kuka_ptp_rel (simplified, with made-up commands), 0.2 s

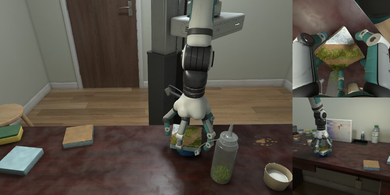R joints 59 48 109 0 24 -90, 309 -418 796, 0 0 -100, 86 51 0, 117, tips 0 -67 147, 63 -21 147, 39 54 147, -39 54 147, -63 -21 147. Torso joints 727. Camera 575 -852 1208, -64 60 -48, 70 72 -2

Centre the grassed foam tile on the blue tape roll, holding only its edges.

PTP_REL {A1 0.01, A2 -3.38, A3 1.45, A4 0.00, A5 1.93, A6 -0.02}
GRIP(123.9)
SET_thumb({thumb_x 0.0, thumb_y -3.4, thumb_z 0.0})
SET_index({index_x 2.9, index_y -0.9, index_z 0.0})
SET_middle({middle_x 2.4, middle_y 3.6, middle_z 0.0})
SET_ring({ring_x -2.2, ring_y 3.3, ring_z 0.0})
SET_little({little_x -3.1, little_y -0.9, little_z 0.0})
